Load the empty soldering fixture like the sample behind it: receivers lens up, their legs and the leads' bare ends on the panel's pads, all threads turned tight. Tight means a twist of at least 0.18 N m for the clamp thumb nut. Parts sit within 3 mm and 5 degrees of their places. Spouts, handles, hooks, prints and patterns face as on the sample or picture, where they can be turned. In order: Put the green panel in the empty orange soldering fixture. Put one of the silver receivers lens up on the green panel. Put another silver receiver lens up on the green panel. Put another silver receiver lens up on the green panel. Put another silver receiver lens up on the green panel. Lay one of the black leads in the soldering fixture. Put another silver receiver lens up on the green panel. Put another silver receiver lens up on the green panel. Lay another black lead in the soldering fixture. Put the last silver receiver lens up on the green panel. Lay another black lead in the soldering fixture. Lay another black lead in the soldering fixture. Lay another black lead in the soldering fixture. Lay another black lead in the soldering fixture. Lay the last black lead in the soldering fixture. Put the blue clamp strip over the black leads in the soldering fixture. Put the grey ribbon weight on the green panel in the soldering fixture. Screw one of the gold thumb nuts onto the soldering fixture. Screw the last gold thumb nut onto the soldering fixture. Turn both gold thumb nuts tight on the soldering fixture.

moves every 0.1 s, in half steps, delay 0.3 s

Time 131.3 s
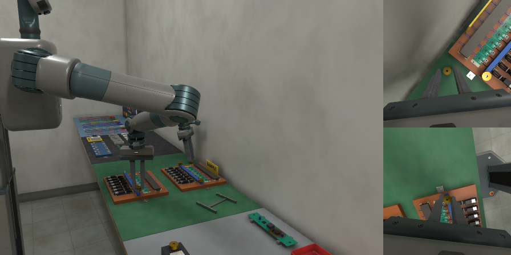C513 R447628535501600500400501498023e492530470 L501635645520598494470500405038e406541653

L499506497
L499502497500500500462
hold
hold
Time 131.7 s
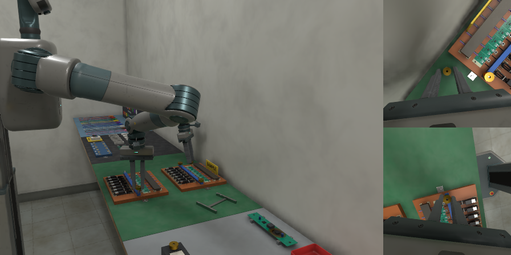C513 R447628535501600500400501498023e492530470 L501638645520598494470500405038e407543652

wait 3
L499494497
L499484497
L497468497
L493446495501496498500
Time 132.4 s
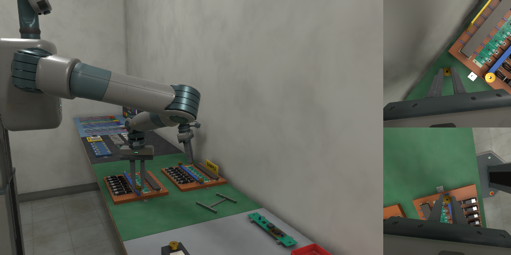C513 R447628535501600500400501498023e492530470 L501638645520598494470500405023e407543651

L484434492500490500500e488462525
L469440481500476500500
L451460466500462500500
L427480450500446500500e453502533
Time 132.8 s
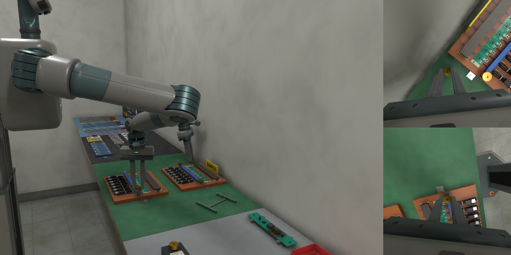C513 R447628535501600500400501498023e492530470 L501634644520598494470500404023e406541653

L407492436500436500500e447512531
L389498425497428501500
L380498415497426501500
L372498410499426502500
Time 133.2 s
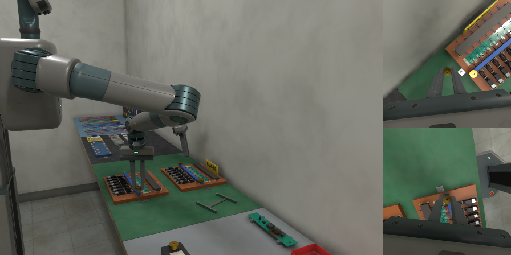C513 R447628535501600500400501498023e492530470 L491626638521598500496501400023e396537662

L368498409499426502500
L364498407499424502500e480540497
L362500406499422502500e487546489
L363500405499422502500e498554478
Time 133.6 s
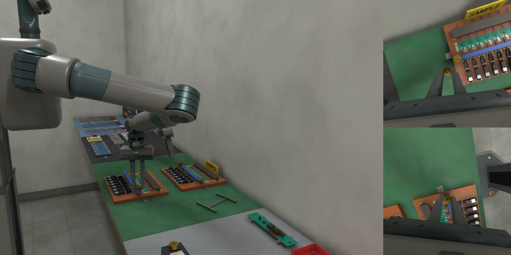C513 R447628535501600500400501498023e492530470 L473626625520598507534500406023e390540665

L365500405499424502500e501564468
L372500410501424503500e506570462
L382500418501424503500e508572456
L400500432501432503500
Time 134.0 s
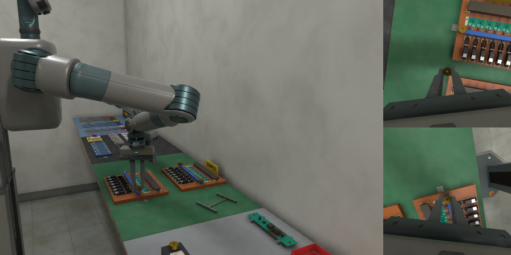C513 R447628535501600500400501498023e492530470 L449626609515598515573499432023e386547664

L420502446501444503500
L448504463501460503500
L468508477500476500500
L483508489500488500500
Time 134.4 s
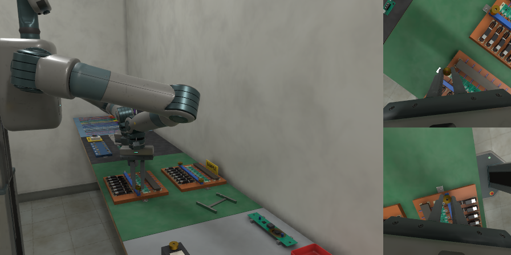C513 R447628535501600500400501498023e492530470 L428626595507598520596499470023e386560657

hold
hold
hold
hold
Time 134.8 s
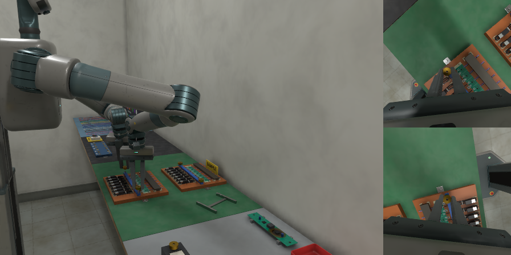C513 R447628535501600500400501498023e492530470 L421627590503598521599500489023e386566653

hold
L501500498
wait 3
R498500499500488500500 L498500499500496500500
R498502499500476500500 L497502501500490500500
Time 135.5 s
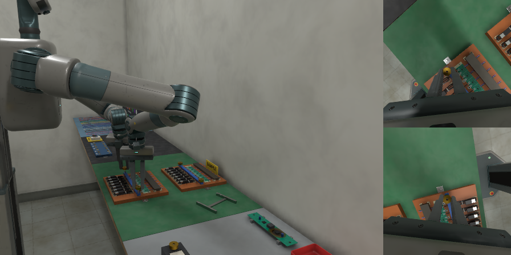C513 R447628535501600500400501498023e492530470 L421627590502598521599500489023e386566653

R498504499500456500500 L496506500500482500500
R497508501500444500500 L496508500500476500500
R497510501500446500500 L496510499500478500500
R498510499500458500500 L498510499500484500500
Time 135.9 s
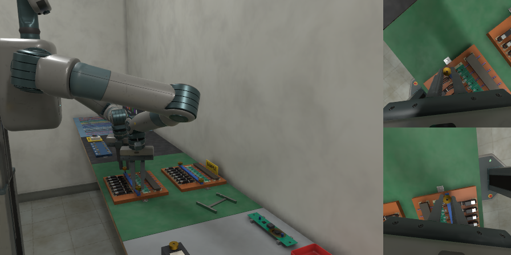C513 R447628535501600500401501488023e492530471 L421628590501598521600500493023e385567653

R499508497500476500500 L496510499500490500500
R499504497500494500500 L498506499500498500500
R498500499500520500500 L498502499500520500500
R498500499500548500500 L498500499500548500500e507474516
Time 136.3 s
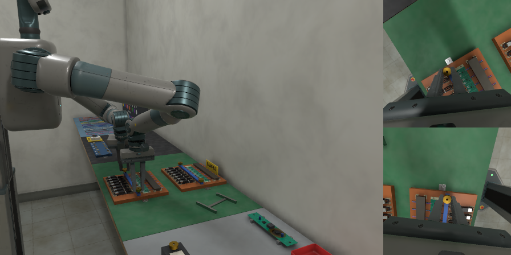C513 R447631535500600500409500458023e493527473 L421630590499598521600500506023e384569651

R498500499500584500500 L503500499500586500500
R498500499500616500500 L505500498500616500500
R498500499500636500500e489552468 L506500496500634500500e501434543
R498500499500642500500 L509500493500642500500
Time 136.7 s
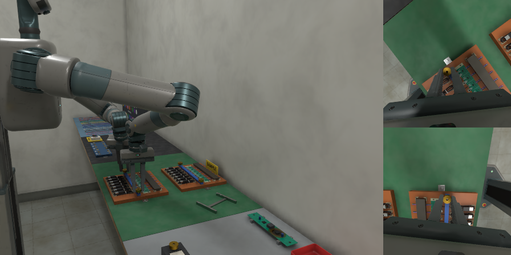C513 R447631535500600500402500482023e492530471 L421630590504598520598500481023e384566654

R498500499500644500500 L510500491500644500500e495420547
R498500499500644500500 L509500488500646500500e491420546
R497500501500642500500 L510500485498644499500e492418542
R497500501502640501500 L509500482499642497500e497418535
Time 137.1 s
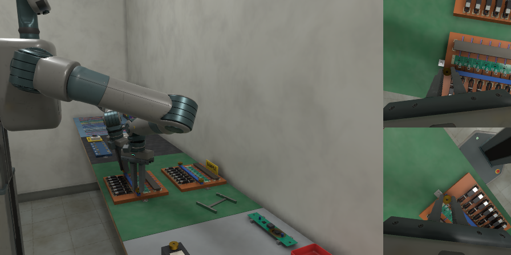C513 R447631535500600500415501552023e490537467 L421630590516598513561500420023e384557660

R497500501502638501500 L508500479497638497500e504418529
R497500501503634499500 L507500477496636499500e519420518
R497500501503630499500 L503498475496632499500e528422511
R497500501503628499500 L501498475494630498500e544420498
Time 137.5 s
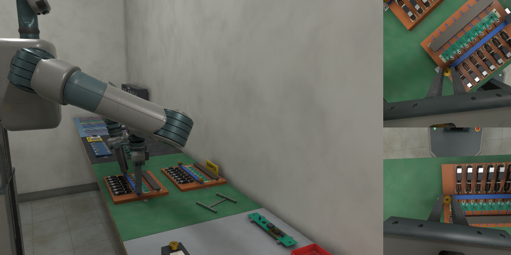C513 R447631535500600499485501599023e487548462 L421631590519598497478501402023e382543668

R497500501502628501500 L497498473494628498500
R497500501503626499500 L495498474494628500500
R497500501503626499500 L492498476494628500500e578424465
R497500501503626499500 L491496479493628502500e587424452
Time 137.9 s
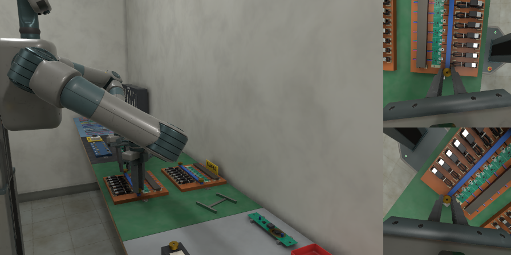C513 R447631535500600499560501580023e482557458 L421631589510598485415501448023e387528670

R497500501503626499500 L490496481493626502500e591428443
R497500501503628499500 L489496483495628502500
R497500501503630499500 L489496485495630502500
R499500502503632499500 L488496487497634503500
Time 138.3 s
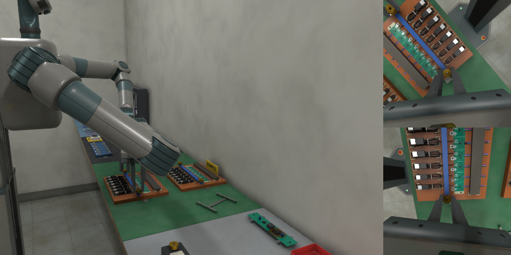C513 R447631535499600499599501515023e477566456 L421631589495598482403500523023e399514665

R499500502501634498500 L489496489497636503500e548510458
R499500502501638498500 L489496489497638503500e511560489
R499500502501642498500 L490496492497642503500e486596509
R499500502501644498500 L492496493496644505500e481602510
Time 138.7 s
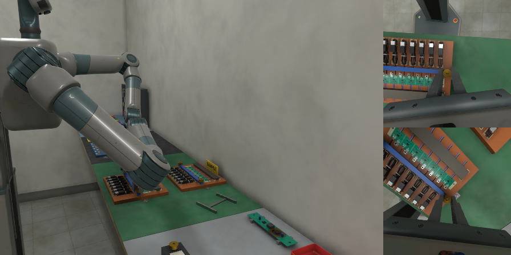C513 R447631535499600499580500440023e469576454 L420631589483598491448499586023e414504653

R499498502501644498500 L494496493496644505500e498570495
R500500500501630498500e444548513 L496496494496630505500
R500500500501604498500e476522508 L497496492498604506500
R498500499501570498500e499500502 L495496492499570504500
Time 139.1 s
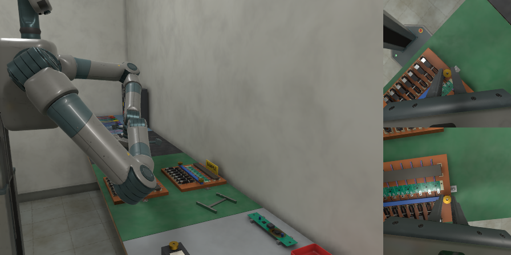C513 R447631535499600500506500400023e459587454 L420631590482598508532498595023e414516653

R498500499501536498500
R500500500501506498510e517486500 L494496489497506503510
R500500500500480500508e536472497 L494496489497480503508
R499498502500450500500e569440494 L492496488497450501500
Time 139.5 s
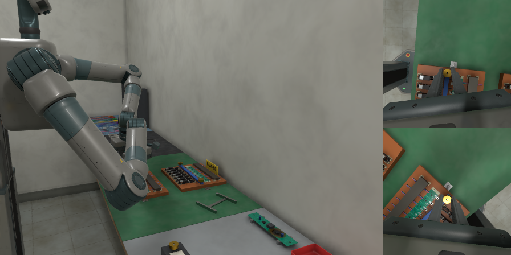C513 R447631535500600500449500414023e452592455 L420631591488598518579498561023e418519649

R498498499500418500500e581424495 L491496486497418501500
R497498497500392500500 L489496483497390501500
R497498497502372501500 L489498483497372501500
R497496497502362501500 L492498486498360499500
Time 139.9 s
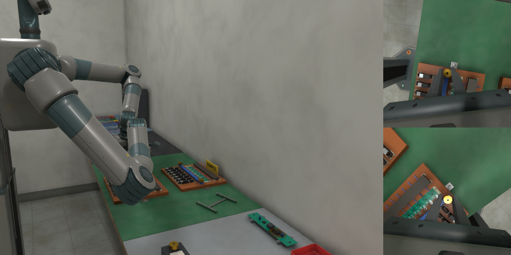C513 R447631535500600500464500407031e458588455 L420631591486598516568499573023e417519650

R499496497500358500500 L495498485498356499500e423534554
R497498497500356500500 L498498484498354499500e420534551
R499498497499356502500 L501498485498354499500e420532546
R499498497499358502500 L502498488498356499500e417534543
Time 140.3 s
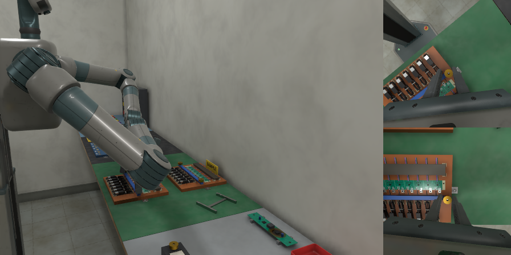C513 R447631535500600500550500413031e472573455 L419631589480598498487499599032e404526659

R499498497499362502500 L505498491498360499500e419534538
R499498497500366500500 L507500494498366499500e424536531
R499498497500372500500e524458511 L508500497498372499500
R498498499500378500500 L507498498500376500500
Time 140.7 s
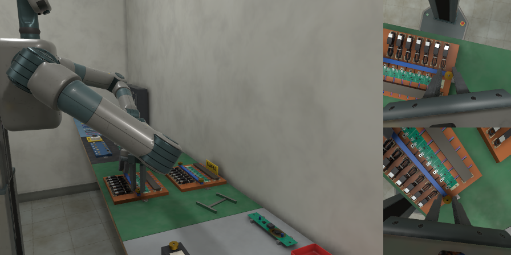C513 R447631535500600500596500472031e478565456 L420631587487598484421500561031e394530666

R498498499499378502500 L504498500500378500500
R500498500499376502500 L506498500500376500500
R499500497499376502500 L506500502501376498500
R499500497500376500500 L503500503500374500500e468558488
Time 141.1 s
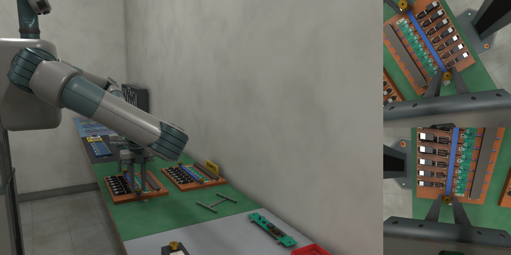C513 R447631535500600500583500556031e484554460 L421631587504598480402499478031e378539670

R499498497500374500500 L500500504500374500500
R498496499500372500500 L499498504500372500500
R498498499500370500500 L497498503500370500500e501572464
R499498497500366500500e518442531 L497500503500364500500
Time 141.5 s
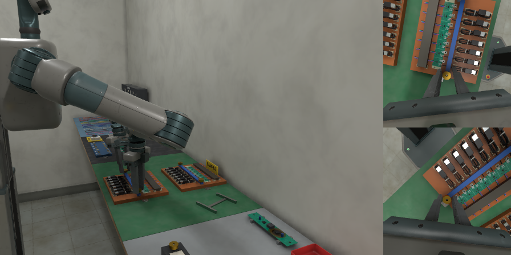C513 R447631535500600500520500598031e488546463 L423631588518598489445500417031e372549669

R499498497500360500500 L495500502500360500500
R499498497499358502500 L495500502500356500500
R499498497499358502500 L493500502498356499500e516580436
R499498497500362500500 L493500502498362499500
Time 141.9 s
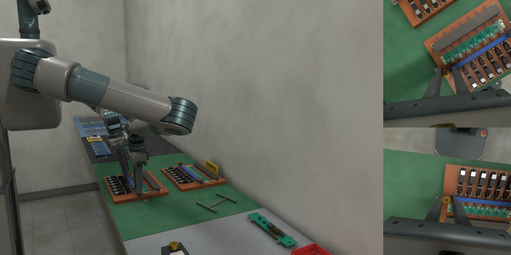C513 R447631535501600500451500587031e490539467 L423631589521598503513500401031e371559664

R499498497500372500500e508438540 L492500499500372500500
R499498497500398500500 L494498500500400500500e515538456
R500498500500430500500 L494498498502430501500e519512479
R498498499500462500500 L496498500502462501500
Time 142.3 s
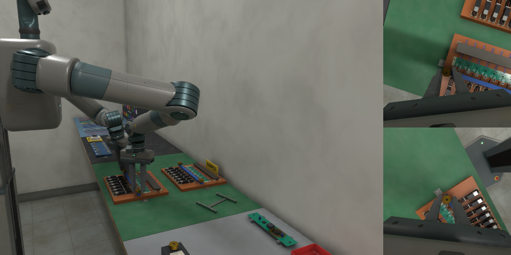C513 R447631535500600500402500519031e492528473 L422631590512598517584500446031e373573653

R498498499
L498498499500496500500
hold
hold
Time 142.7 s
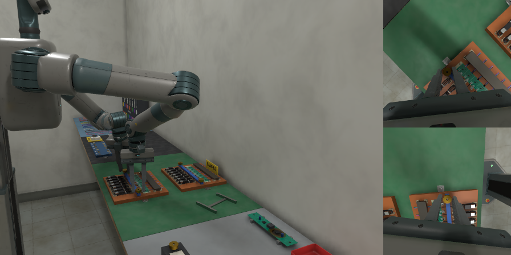C513 R447631535500600500402500479031e493521478 L421631590503598521599500484031e376578648

R498498499500514500469 L500498500500514500469e511480515
R498500499500532500500 L501498503500530500500
R498500499500566500500 L503498503500560500500
R498500499500594500500 L505498504500586500500e500446545
R498500499500620500500 L508498501501614498500
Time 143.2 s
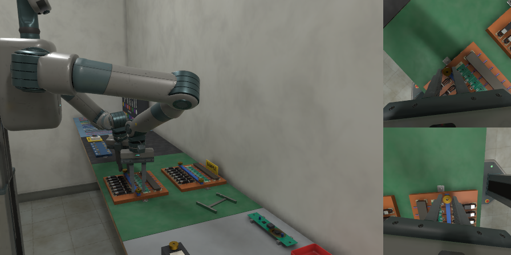C513 R447631535500600500402500480024e493521478 L421631590503598521598500483024e376577648

R498500499500634500500 L509498499501632498500
R498500499500642500500 L510498497501642498500e488420560
R498500499500644500500 L510500495501644498500e489416558
R498500499500640500500 L509500493501640498500e491416550
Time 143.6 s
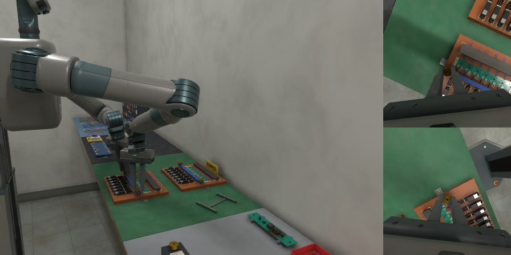C513 R447631535501600500408500540023e492531472 L421631590514598515573500432023e376566658

R496500499502636501500 L508500490499636497500e495420541
R496500500502632501500 L507500488499632497500e502426533
R496500500502630501500 L505500487499630497500e511430526
R497500501502628501500 L504500484499628497500e523434518
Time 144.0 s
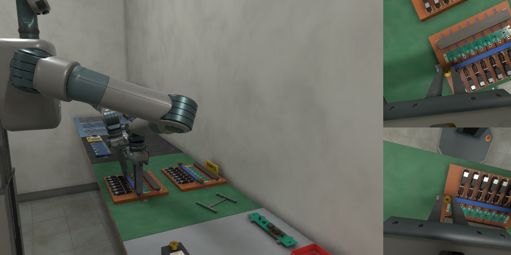C513 R447631535501600499461501592023e490539467 L421631590520598501506500400023e374555665

R497500501504626501500 L502498484497628497500e533438508
R497500501504626501500 L500498483496628499500e544440502
R497500501503626499500 L498498484496628499500e554444493
R497500501503626499500 L496498483496626499500e563448486
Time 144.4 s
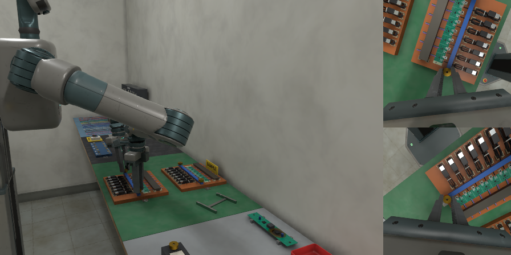C513 R447631535501600498539501592023e487548462 L421631590514598487433500426023e375542671

R497500501503626499500 L493498484496626499500e568454479
R497500501503626499500 L491498486496626500500e573458472
R497500501503628499500 L490498488496630500500e578458465
R499500502503634499500 L489498489496634500500
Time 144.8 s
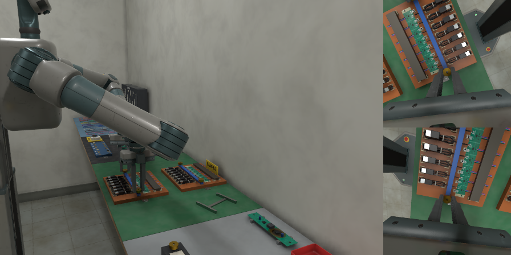C513 R447631535500600498595501530023e481560458 L421631589499598481400499503023e387529670

R499500502503638499500 L486498491497638501500
R499500502501642498500 L488498493497642503500
R499500502501644498500e456558492 L486498497499646504500
R500500500501644498500 L487498499499646504500e559500452
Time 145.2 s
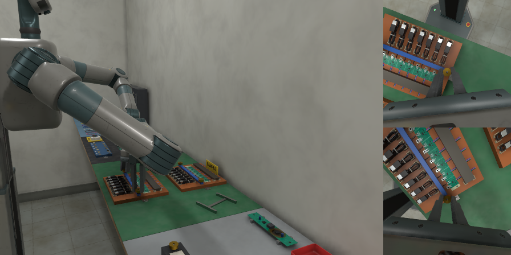C513 R447631535499600499593500463023e477566456 L421631590487598486425500566023e397523665

R500500500501640498500e467540498 L489498500499640504500e545510460
R500500500501634498500e475528499 L490498503500628504500
R500500500499612497500e493508502 L490498503500606504500
R500500500499582497500e506494502 L490498503500576504500
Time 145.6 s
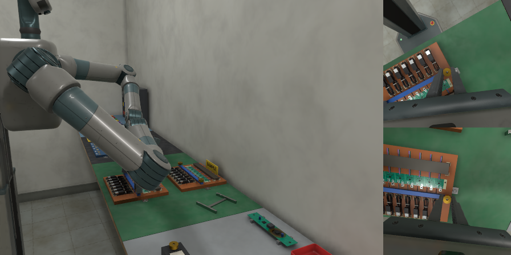C513 R447631535499600500531500405023e469577454 L421631590481598501502499600023e409519657

R500500500499550497500e512486502 L490498503500546504500
hold
R500500500500500500510e515484501 L490498503503502503510
R500500500500478500508e529468503 L489498500503480503508
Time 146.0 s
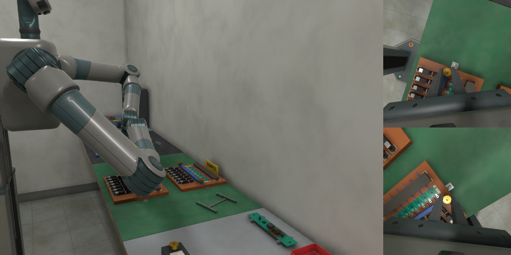C513 R447631535499600500462500407023e466580454 L421631590485598513564499577023e415519651

R498500499501448498500e541452505 L493498497501450503500
R498498499501414498500 L496500494499416502500
R498498499500386500500 L497500492500388500500
R498498499500368500500 L497500492500368500500
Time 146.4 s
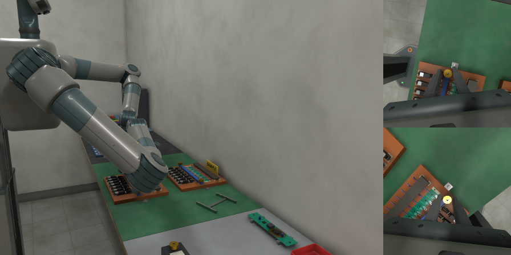C513 R447631535499600500457500410032e469577454 L420631591485598514567499574031e416518650

R498498499500360500500 L497498490500360500500
R498498499500358500500e541436516 L499498491500356500500e422530552
R498498499500362500500e533444515 L501498492500362500500e424526546
R499498497500368500500 L503500493501370498500e429526539
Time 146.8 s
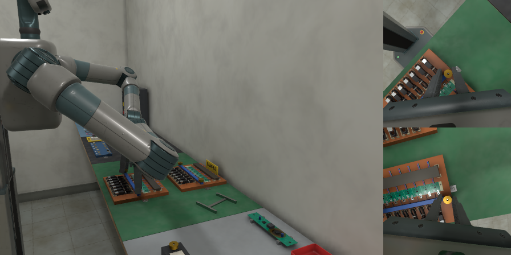C513 R447632535500600500517500402031e476567456 L419631589479598503512500599031e408523657

R499498497499374502500 L505498493501376498500e428528537
R499498497499376502500 L505498493499376497500e428530532
R498496499500376500500 L506498496498376499500
R498498499500376500500 L505500498498374499500
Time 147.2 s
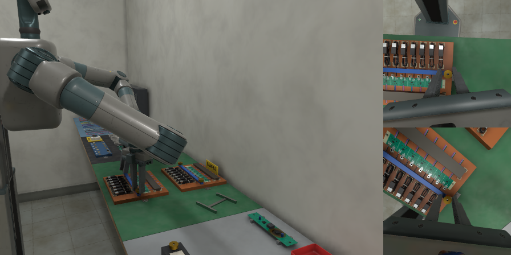C513 R447632535500600500586500448031e482557458 L420631588484598486433499575031e395528665

R498498499500376500500 L505500498500374500500
R498498499500376500500 L504498500500374500500
R499498497499376502500 L506498500500374500500e455552500
R499498497499374502500 L506498502501374498500
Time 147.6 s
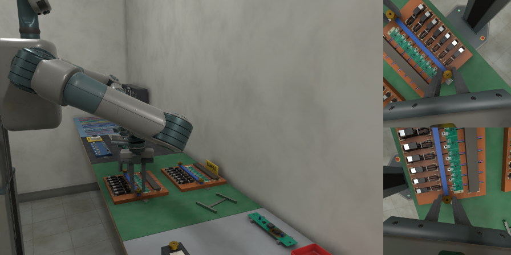C513 R447631535500600500598500522031e486549462 L421631588498598479400500508031e382534670

R501498498500374500500 L505498504501374498500
R501498498500374500500 L505498504501374498500e485564477
R499498497500372500500 L502498505500372500500
R499498497500368500500e512440537 L502498505500368500500
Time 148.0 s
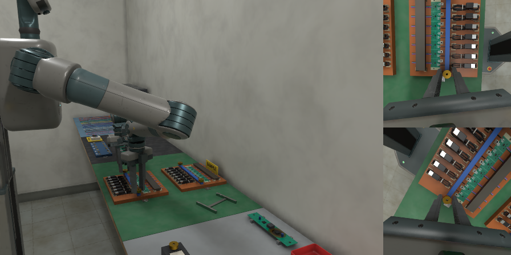C513 R447631535500600500555500584031e489540466 L422631588513598484423500436031e373544671

R499500497500362500500 L500500506501362498500
R498498499500358500500 L498498506501358498500e517580444
R498498499499356502500 L495498507503356499500
R498498499500356500500 L493498506503356499500e520576437
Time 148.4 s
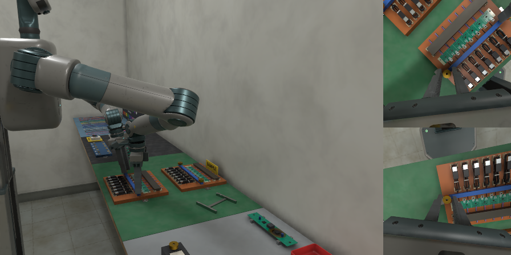C513 R447631535501600500469500595031e492528473 L423631590520598500502499400031e371559664

R501498498500362500500 L492500503502360501500e514572437
R499498497500368500500 L491500501500368500500
R499498497498394499500e497460535 L492498499500394500500e510542457
R499498497498424499500 L492498499503424499500e517516479
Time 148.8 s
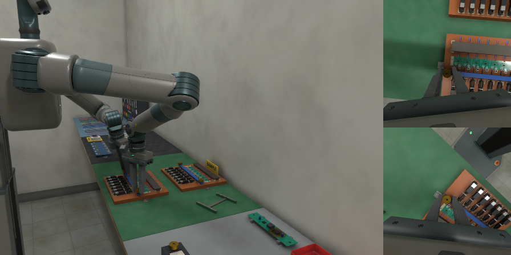C513 R447631535500600500411500546031e493520479 L422631591514598514571500430031e373570656

R499498497500458500500 L496498500503456499500e519498495
R499498497500480500500 L498498499
hold
hold
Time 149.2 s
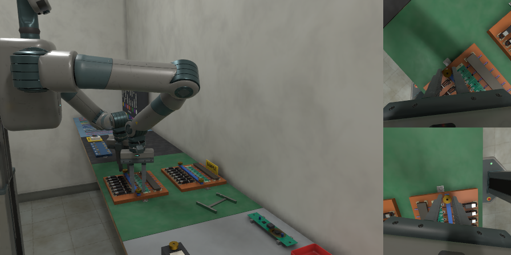C513 R447631535500600500402500480031e493513485 L421631591502598520600500491031e375579648

hold
R498498499500514500469 L501498498500516500469e510480512
R498500499500532500500e502526477 L503498499500534500500e520460527
R498500499500566500500e504560450 L502498501500568500500
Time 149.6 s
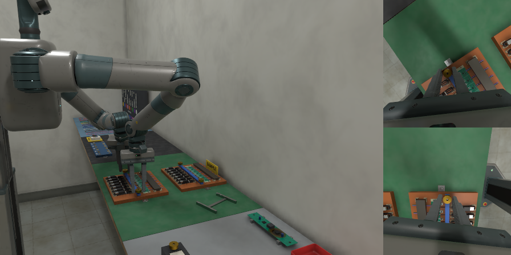C513 R447631535500600500404500471031e492512486 L421631591500598521600500500031e376578648

R498500499500594500500 L504498500500598500500
R498500499500620500500 L507498498500624500500e500432551
R498500499500632500500 L506498496500636500500
R498500499500630500500 L506498496500632500500
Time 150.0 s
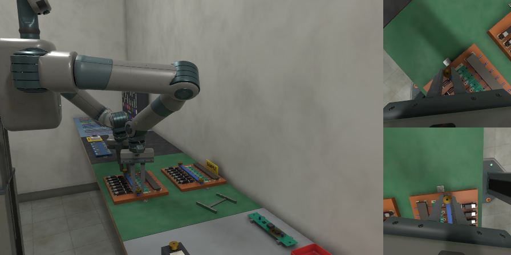C513 R447631535500600500400500496023e493519480 L421631591506598520596500473023e378571653

R498500499500622500500 L505498493500622500500
R498500499500620500500 L505498493501620498500
R498500499500626500500 L504498491501626498500
R498500499500630500500 L502498490501632498500e494426538
